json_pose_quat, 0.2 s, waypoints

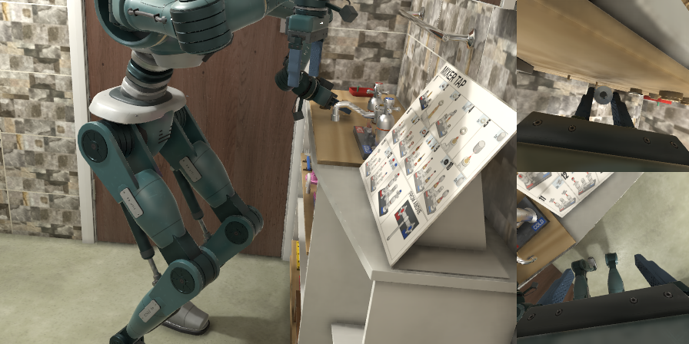R 397 -125 969, 0 0 -100, 0 -100 0, 110. L 369 355 784, 65 61 -44, -68 73 0, 31. Base. Camera 751 -1166 1204, -36 85 -38, 91 41 7
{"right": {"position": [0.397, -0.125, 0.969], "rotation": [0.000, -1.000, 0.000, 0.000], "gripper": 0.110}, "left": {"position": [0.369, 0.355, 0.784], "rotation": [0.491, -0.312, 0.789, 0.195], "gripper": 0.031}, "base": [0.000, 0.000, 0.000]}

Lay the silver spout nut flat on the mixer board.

{"right": {"position": [0.397, -0.125, 0.968]}, "left": {"position": [0.370, 0.355, 0.775], "rotation": [0.510, -0.290, 0.787, 0.191], "gripper": 0.020}}
